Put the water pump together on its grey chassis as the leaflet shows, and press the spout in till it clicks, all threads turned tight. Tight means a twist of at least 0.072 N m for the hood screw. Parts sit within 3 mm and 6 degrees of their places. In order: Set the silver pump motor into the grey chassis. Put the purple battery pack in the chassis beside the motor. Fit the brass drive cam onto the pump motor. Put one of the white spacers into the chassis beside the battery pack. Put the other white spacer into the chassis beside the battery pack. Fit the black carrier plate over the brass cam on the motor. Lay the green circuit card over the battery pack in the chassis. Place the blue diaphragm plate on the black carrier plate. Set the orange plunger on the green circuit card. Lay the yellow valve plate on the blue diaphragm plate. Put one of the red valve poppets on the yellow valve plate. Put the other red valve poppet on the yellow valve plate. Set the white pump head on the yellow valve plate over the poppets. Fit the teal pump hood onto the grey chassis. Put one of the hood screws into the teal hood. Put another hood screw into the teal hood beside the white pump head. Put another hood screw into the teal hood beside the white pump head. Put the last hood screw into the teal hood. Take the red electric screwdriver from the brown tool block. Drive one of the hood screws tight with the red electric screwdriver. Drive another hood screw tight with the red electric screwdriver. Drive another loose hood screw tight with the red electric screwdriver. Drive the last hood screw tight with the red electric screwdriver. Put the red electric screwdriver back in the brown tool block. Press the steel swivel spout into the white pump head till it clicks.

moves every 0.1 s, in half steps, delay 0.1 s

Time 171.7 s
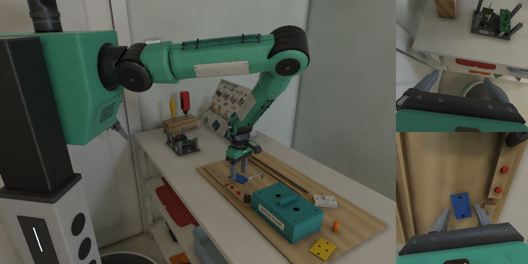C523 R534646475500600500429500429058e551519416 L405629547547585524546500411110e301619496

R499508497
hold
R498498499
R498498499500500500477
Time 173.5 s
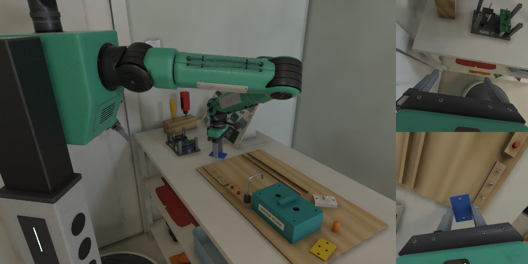C523 R513633503500600500459500409043e553537426 L405629547546585524546500411110e301619497

R413474615502440501500e481600614
R411476614502440501500e470596620
R411476614500442500500e461580629
R411474614500444500500
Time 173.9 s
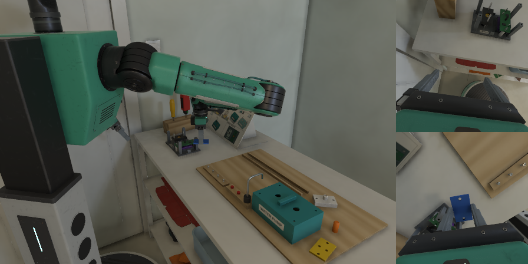C523 R495628527500600500501500400043e549558448 L405629547546585524546500411110e301619496

R411474614502448501500
R414476613502454501500
R417480606503462499500
R432500586501474498500
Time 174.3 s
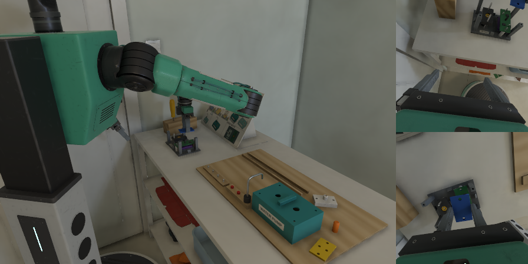C523 R477623551500600499536500407043e538569475 L405629547546585524546500411110e301619496

R452524560503484499500
R476536529502492501500
R492532508
R499520497
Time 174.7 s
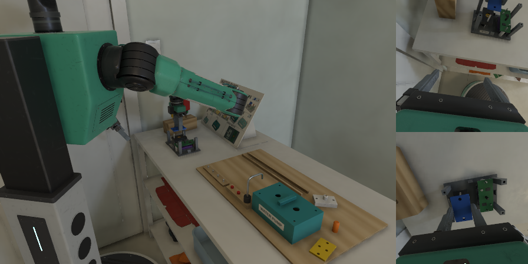C523 R469628562500600500546500411043e528573490 L405629547547585524546500411110e301619496

hold
hold
hold
R501500498
R501504498
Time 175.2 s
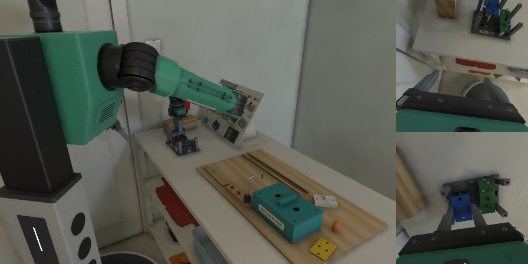C523 R469630562500600500546500411043e528574489 L405629547547585524546500411110e301619496

R501508498501502498500
R499510497
R499510497
R499508497
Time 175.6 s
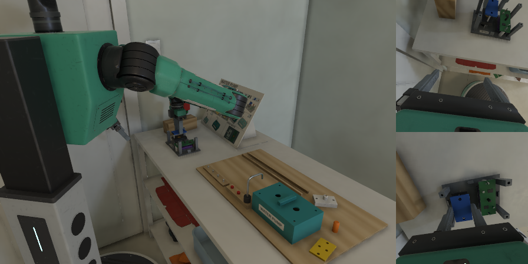C523 R469632561501600500545500411043e527575489 L405629547547585524546500411110e301619496

R498508499
R498508499
R498508499
R499508497
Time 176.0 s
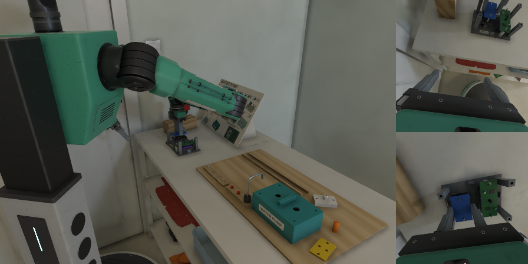C523 R469634561501600500545500411043e527576489 L405629547547585524546500411110e301619496

R499508497
R499508497
R498508499
R499508497
